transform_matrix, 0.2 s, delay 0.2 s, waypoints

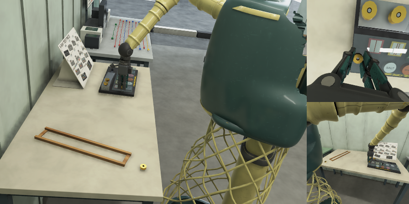R 709 -175 61, 0 0 -100, 27 -96 0, 24. Base. Camera -65 1193 835, 33 -81 -48, -89 -44 13
matrix: 0.962 0.273 0.000 0.709 0.273 -0.962 -0.002 -0.175 -0.001 0.002 -1.000 0.061; gripper: 0.024
base: 0.000 0.000 0.000

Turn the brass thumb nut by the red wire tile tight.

matrix: 0.960 -0.281 -0.002 0.710 -0.281 -0.960 -0.001 -0.175 -0.001 0.002 -1.000 0.061; gripper: 0.015
